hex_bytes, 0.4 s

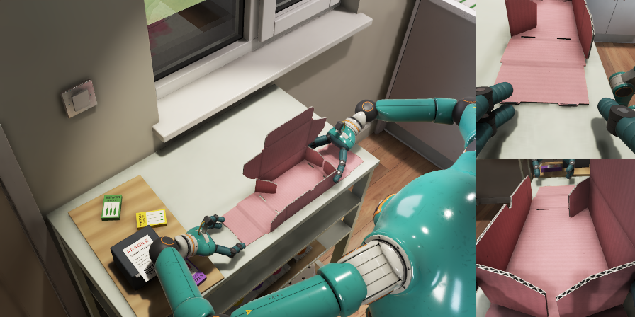R 271 1194 1039, -68 37 -64, -68 1 73, 126, tips 0 -77 144, 12 72 147, -12 71 148. L 4 1204 786, 68 49 55, 63 -1 -78, 79, tips 0 49 146, 12 -47 147, -12 -47 147. Base. Camera 1242, 2 75 66, 100 -2 0

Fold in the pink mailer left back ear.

80080080080080080013F80080080080080080080080080094E8D3A5B7FA9567F85E4800800800800800800800800800800800800
